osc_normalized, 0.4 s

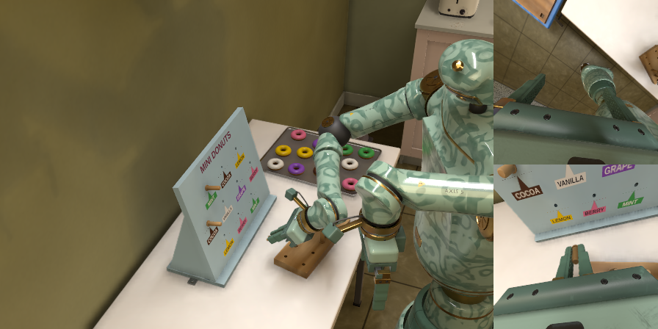R 519 -82 102, 67 -30 -68, -40 -91 1, 10. L 359 386 434, 0 0 -100, 0 -100 0, 110. Base. Camera 567 1164 1279, 1 -80 -60, -100 1 -4

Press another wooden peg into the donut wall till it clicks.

[0.288, 0.002, 0.019, -0.177, -0.433, 0.006, 1.00, 0.000, 0.000, 0.000, 0.000, 0.000, 0.000, -1.00, 0.000, 0.000, 0.000]
